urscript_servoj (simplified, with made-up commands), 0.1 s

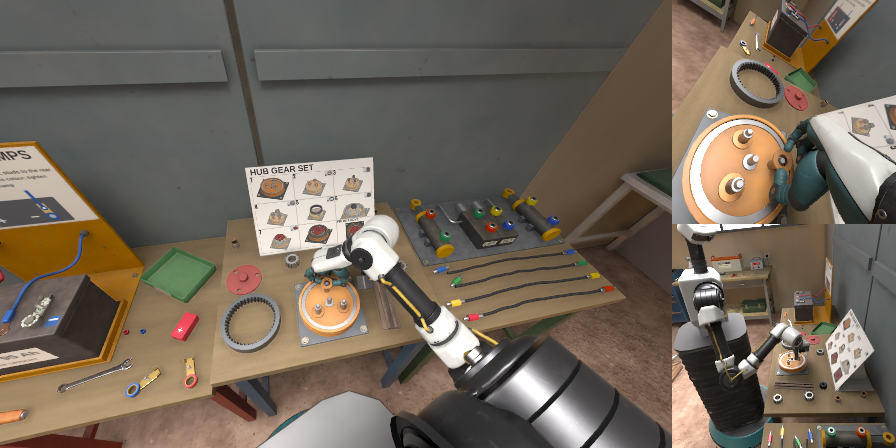R joints 1 30 127 52 -86 -25, 394 -232 59, -1 1 -100, 65 76 0, 16, tips 17 25 107, 17 67 110, 6 45 63, -10 43 56, -22 41 51. Torso joints 292. Base. Camera 98 -48 648, 57 -39 -72, -53 -85 4
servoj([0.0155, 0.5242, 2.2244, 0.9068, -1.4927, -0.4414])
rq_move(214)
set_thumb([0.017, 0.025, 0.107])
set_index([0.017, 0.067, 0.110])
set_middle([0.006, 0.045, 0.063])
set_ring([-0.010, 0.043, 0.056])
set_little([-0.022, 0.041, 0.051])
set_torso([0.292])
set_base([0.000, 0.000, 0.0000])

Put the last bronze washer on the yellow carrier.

servoj([0.0124, 0.5108, 2.2109, 0.8959, -1.4881, -0.4586])
rq_move(253)
set_thumb([0.017, 0.030, 0.104])
set_index([0.019, 0.056, 0.105])
set_middle([0.006, 0.044, 0.064])
set_ring([-0.010, 0.042, 0.056])
set_little([-0.021, 0.041, 0.052])
